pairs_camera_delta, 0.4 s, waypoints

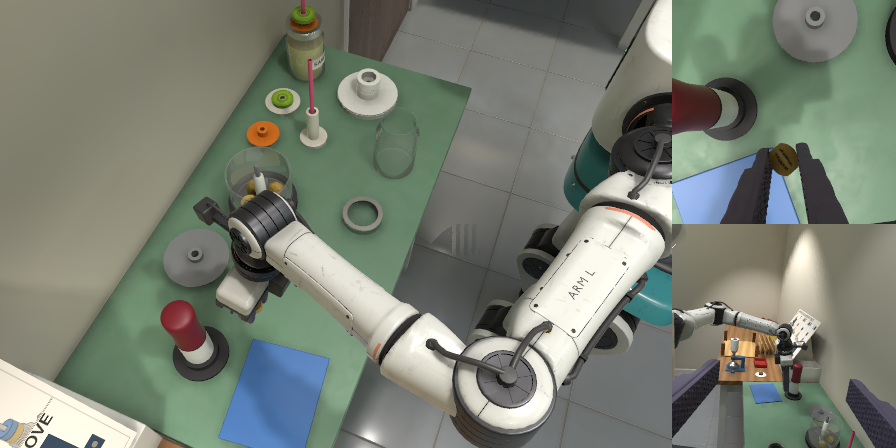R 290 -500 795, -57 76 -31, -82 -49 30, 128. L -125 122 859, -17 47 87, 45 -75 49, 26. Base. Camera 897, 0 -51 -86

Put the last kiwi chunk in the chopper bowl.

R: position x=+0 y=+0 z=+0 | L: position x=+6 y=-153 z=+48 rotation rx=-6.1 ry=+16.6 rz=+8.6 grip=-4 | base forward=+0 left=+0 turn_left=+0.0
